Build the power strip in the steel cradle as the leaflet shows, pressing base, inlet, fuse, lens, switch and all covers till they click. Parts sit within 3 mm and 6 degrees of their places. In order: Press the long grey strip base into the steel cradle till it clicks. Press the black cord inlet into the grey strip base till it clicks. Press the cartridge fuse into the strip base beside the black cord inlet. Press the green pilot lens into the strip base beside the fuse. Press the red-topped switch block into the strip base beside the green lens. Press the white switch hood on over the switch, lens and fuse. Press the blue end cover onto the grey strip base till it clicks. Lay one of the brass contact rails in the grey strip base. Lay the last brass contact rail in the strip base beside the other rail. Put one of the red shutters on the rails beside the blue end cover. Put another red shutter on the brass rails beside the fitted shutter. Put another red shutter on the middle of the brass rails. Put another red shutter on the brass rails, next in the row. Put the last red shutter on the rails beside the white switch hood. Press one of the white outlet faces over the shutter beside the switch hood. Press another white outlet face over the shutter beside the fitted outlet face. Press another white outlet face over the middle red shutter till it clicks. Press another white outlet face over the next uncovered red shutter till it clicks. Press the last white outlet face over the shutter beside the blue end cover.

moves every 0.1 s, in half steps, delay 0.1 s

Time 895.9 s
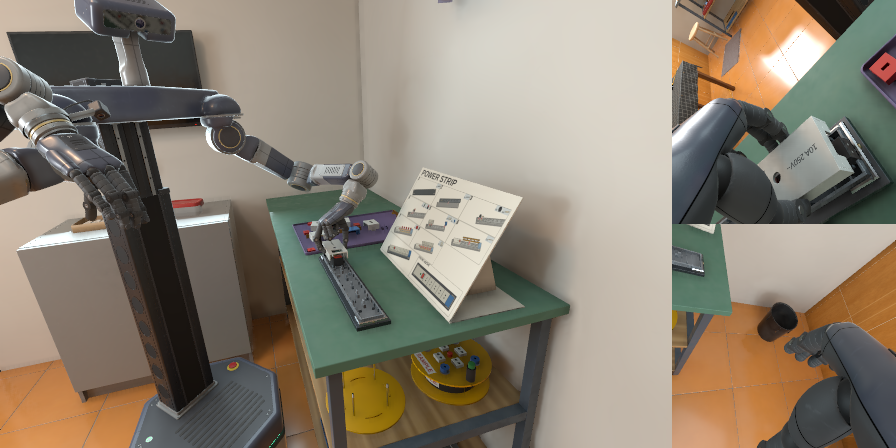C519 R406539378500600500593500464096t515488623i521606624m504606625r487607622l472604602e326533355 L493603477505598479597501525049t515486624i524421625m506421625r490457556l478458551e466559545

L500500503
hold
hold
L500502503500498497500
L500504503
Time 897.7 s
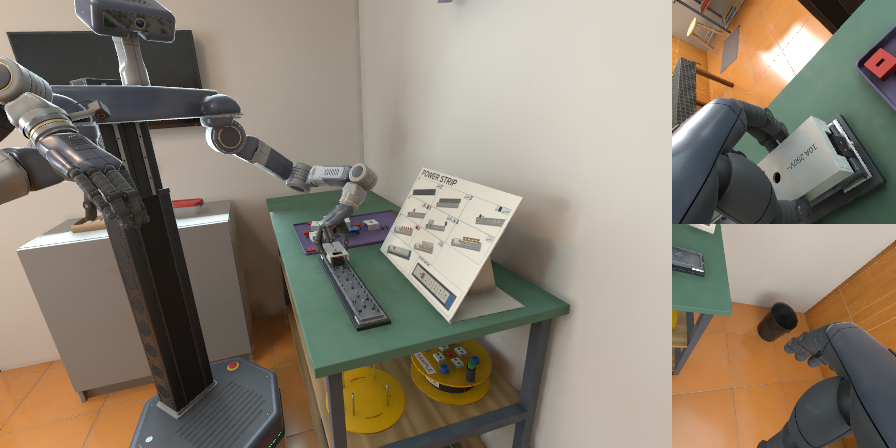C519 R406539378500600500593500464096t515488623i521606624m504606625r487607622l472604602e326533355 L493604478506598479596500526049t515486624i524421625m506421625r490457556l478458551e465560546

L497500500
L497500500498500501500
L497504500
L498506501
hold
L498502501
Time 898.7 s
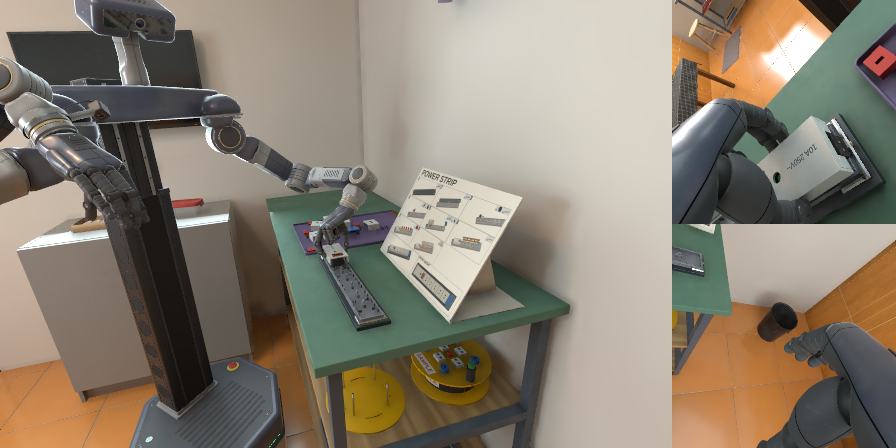C519 R406539378500600500593500464096t515488623i521606624m504606625r487607622l472604602e326533355 L493605478505598479596500526049t515486624i524421625m506421625r490457556l478458551e465561545

L498494501
L498504501
hold
hold
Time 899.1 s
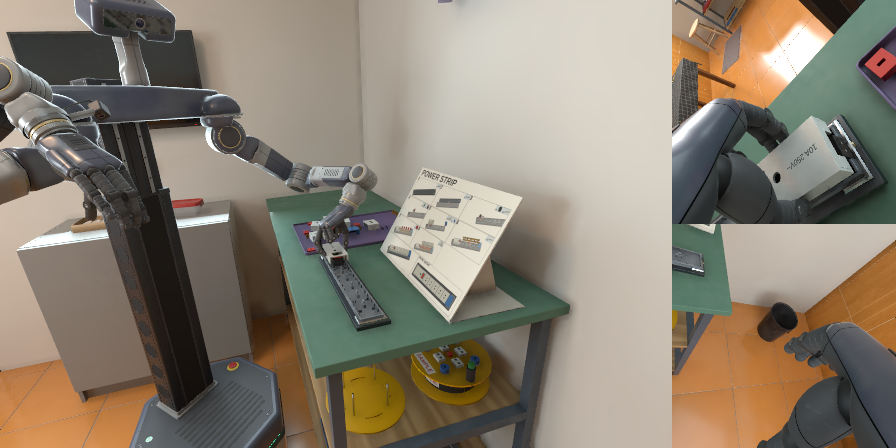C519 R406539378500600500593500464096t515488623i521606624m504606625r487607622l472604602e326533355 L493605478505598479596500526049t515486624i524421625m506421625r490457556l478458551e465561546

hold
L498506501
L498512501
hold
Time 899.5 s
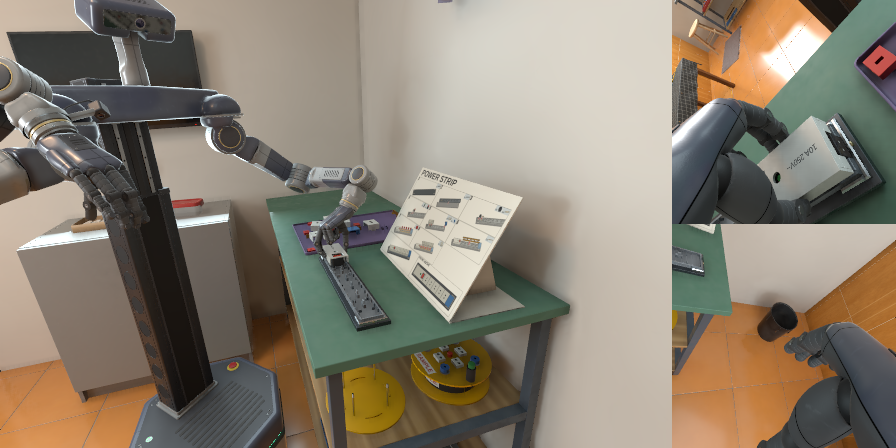C519 R406539378500600500593500464096t515488623i521606624m504606625r487607622l472604602e326533355 L493606478505598479597500526049t515486624i524421625m506421625r490457556l478458551e465561545

hold
hold
L500506500
L500512500
L500514500
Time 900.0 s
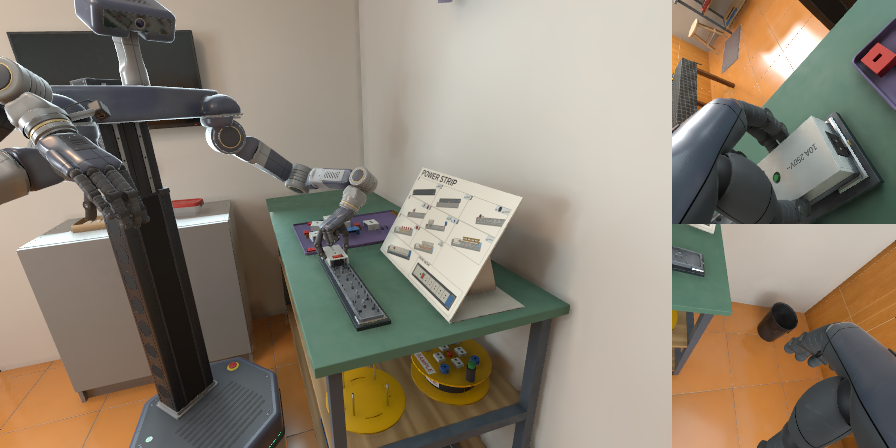C519 R406539378500600500593500464096t515488623i521606624m504606625r487607622l472604602e326533355 L493607478505598479596500526049t515486624i524421625m506421625r490457556l478458551e465562545

L500520500
L500524500
L502526499
hold
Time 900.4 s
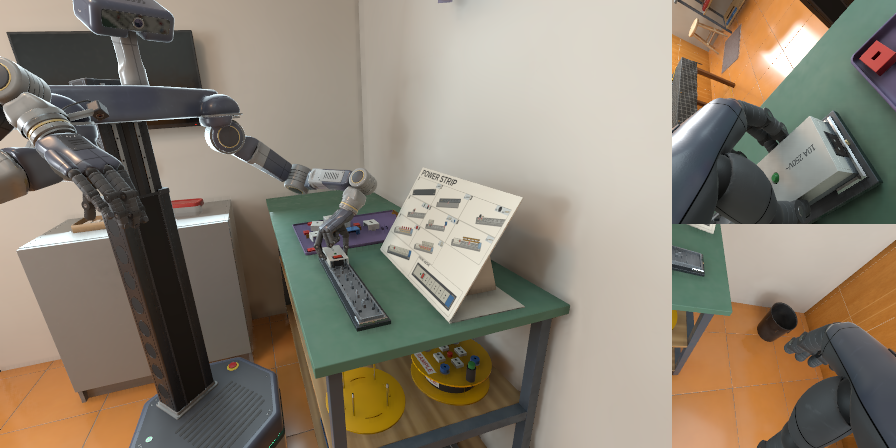C519 R406539378500600500593500464096t515488623i521606624m504606625r487607622l472604602e326533355 L493608478506597478596500526049t514486624i523422625m506421625r490457556l478458551e464562545

L502524499
hold
L502522499
L503514500
L501504502
L501496502
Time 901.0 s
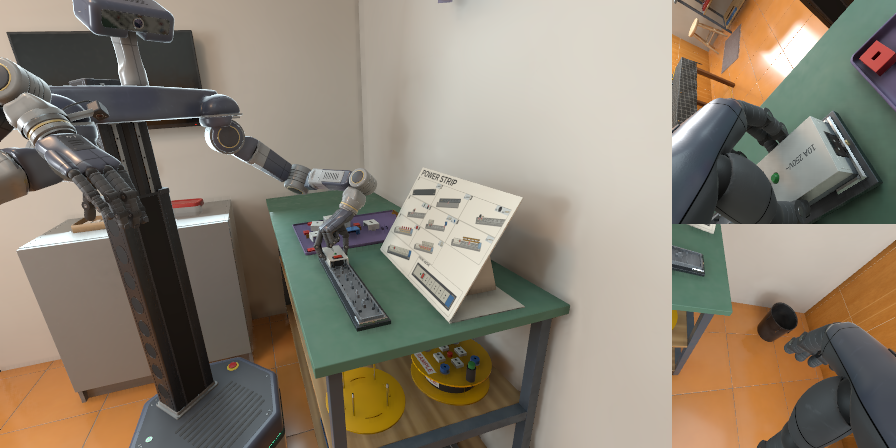C519 R406540378500600500593500464096t515488623i521606624m504606625r487607622l472604602e326533355 L493608478506598479596500526049t514486624i523422625m506421625r490457556l478458551e464562545

L501492502e503492505
L500492503
hold
hold
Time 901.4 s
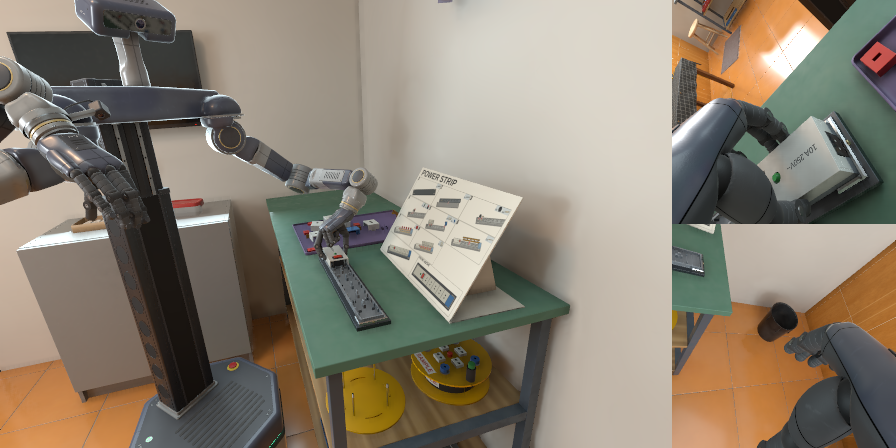C519 R406539378500600500593500464096t515488623i521606624m504606625r487607622l472604602e326533355 L493607478505598479597501526050t515486624i524421625m506421625r490457556l478458551e465561545

hold
Lt503468492i499517497m499517495
Lt501489499i500506500m500506499
Lt500501500i500499500m500499500
Lt500502500i500498500m500498500
Lt500503500i500497500m500497500
Lt500504500i500497500m500497500
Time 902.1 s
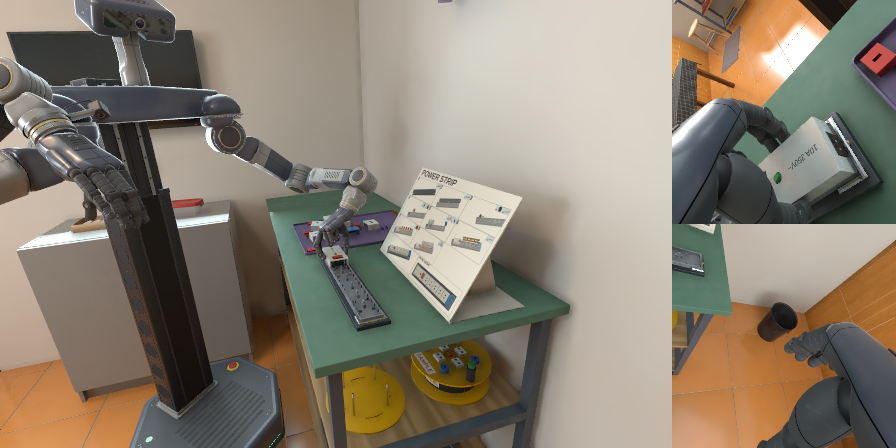C519 R406539378500600500593500464096t515488623i521606624m504606625r487607622l472604602e326533355 L493607478505598479596500526055t515489624i524418626m506418626r490457556l478458551e465561545

Lt500509500i500491500m500491500r500502504l500502504
Lt500506500i500493500m500494500r500501503l500501503
Lt500503500i500498500m500498500r500502507l501502506
Lt500499500m500501499r500501504l501501503
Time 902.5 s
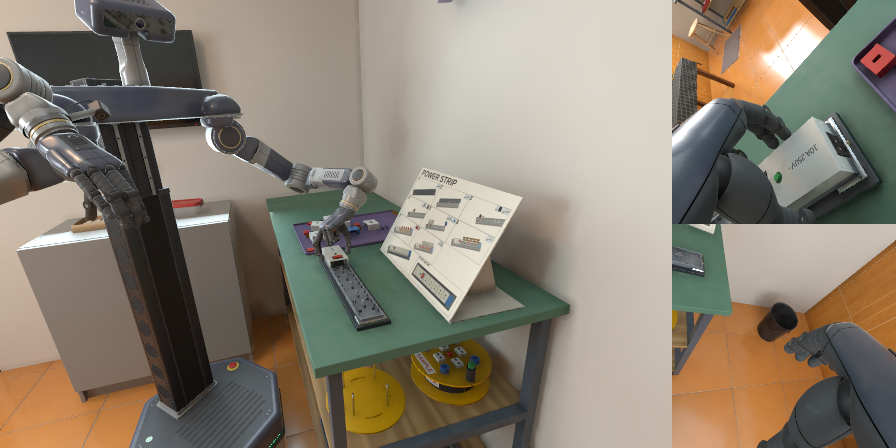C519 R406539378500600500593500464096t515488623i521606624m504606625r487607622l472604602e326533355 L493607478505598479596500526069t515495624i524411626m506411626r490458560l478460554e465561546

L498496501r500500504l500500502
L498480501r500500502l500500502
L501462504r500500502l501501502e513474511
L505450524503500500500r500500502l501501503e518448529
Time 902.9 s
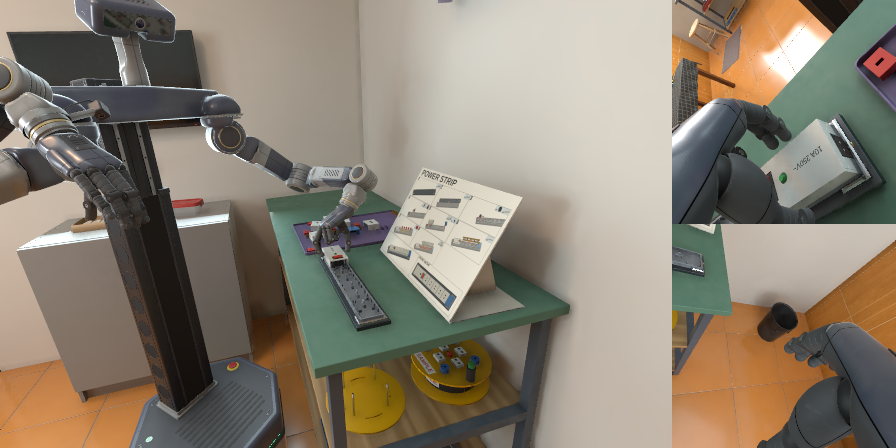C519 R406539378500600500593500464096t515488623i521606624m504606625r487607622l472604602e326533355 L493602478505598479596500526067t515494624i524413626m506412625r490459564l479461558e466559547

L512448548506498501500r500500502e517432542
L518462573507496503500r500501501e508426549
L522478590508498504500e499428547
L525488597510498503500e495440538
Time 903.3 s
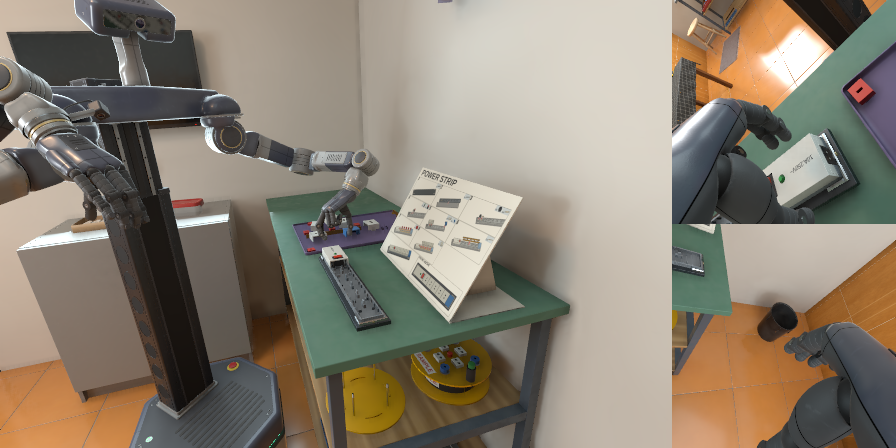C519 R406539378500600500593500464096t515488623i521606624m504606625r487607622l472604602e326533355 L497595490505598483596500528067t515494624i524413626m506412625r490459566l479461560e468547554

L527494596510496503500e493446532
L524500596510496503500e496450525
L524504596511498502500e496462518
L524506596511498502500e498468511
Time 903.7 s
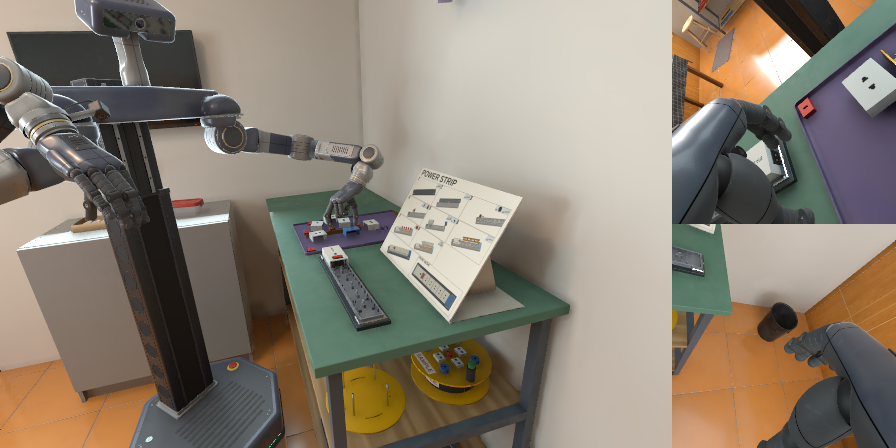C519 R406539378500600500593500464096t515488623i521606624m504606625r487607622l472604602e326533355 L503594514503600491595500530067t515494624i524413626m506412625r490460566l479461560e466533563

L524510593512498504500e505468504
L523518584510496503500e504480499
L517524569508498501500e507496495
L511530546
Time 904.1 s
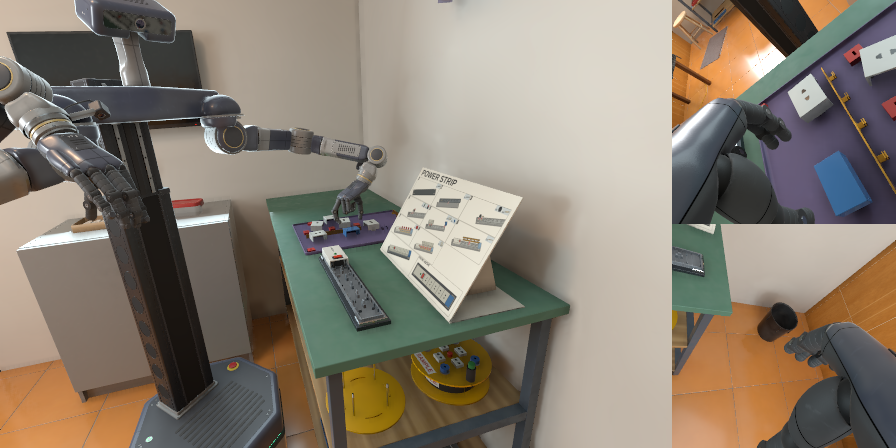C519 R406539378500600500593500464096t515488623i521606624m504606625r487607622l472604602e326533355 L508597531501600497595500532067t515494624i524413626m506412625r490460566l479461560e466529563

L506532525504500499500
L501520512
hold
L497500500500500500500
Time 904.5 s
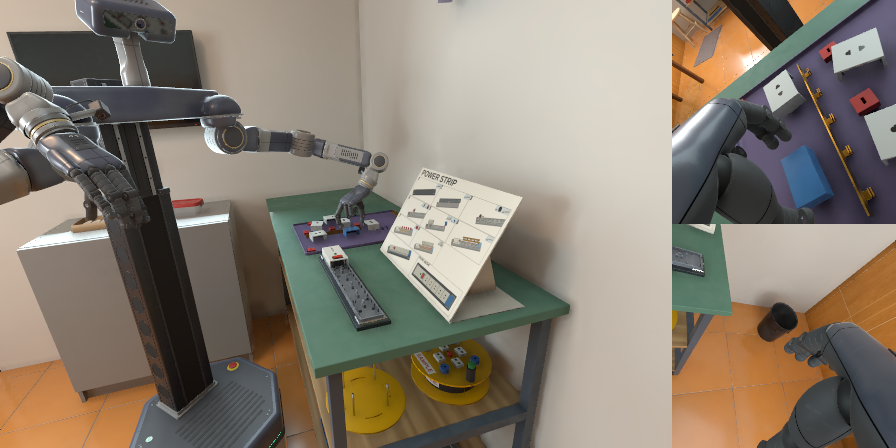C519 R406539378500600500593500464096t515488623i521606624m504606625r487607622l472604602e326533355 L509603536500600500595500532067t515494624i524413626m506412625r490460566l479461560e467531562

hold
hold
L499516498
L497534500
L497536500
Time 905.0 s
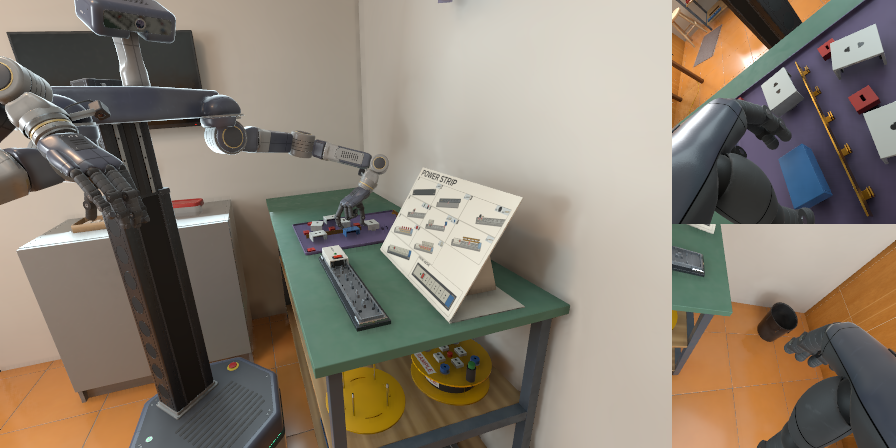C519 R406539378500600500593500464096t515488623i521606624m504606625r487607622l472604602e326533355 L509607536500600500595500532067t515494624i524413626m506412625r490460566l479461560e467533561

L498524501
L498512501
hold
hold
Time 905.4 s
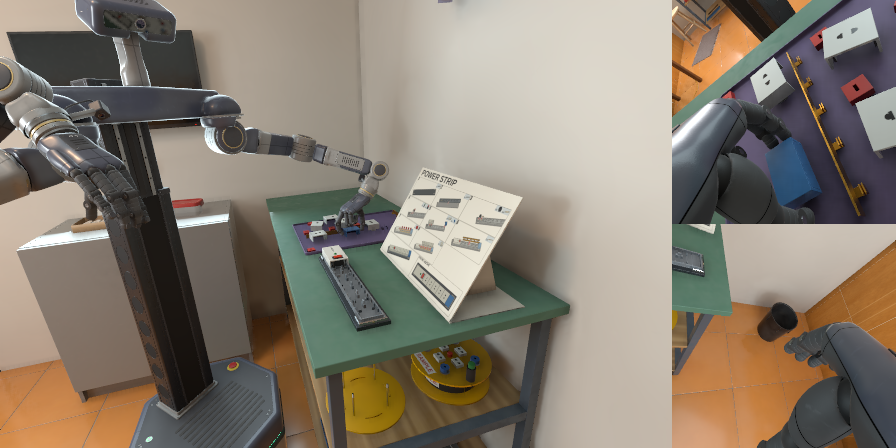C519 R406539378500600500593500464096t515488623i521606624m504606625r487607622l472604602e326533355 L509610536500600500595500532067t515494624i524413626m506412625r490460566l479461560e467535560

hold
Lt500494500i500504500m500505500
hold
Li500504500m500505500
Lt500495500i500504500m500505500
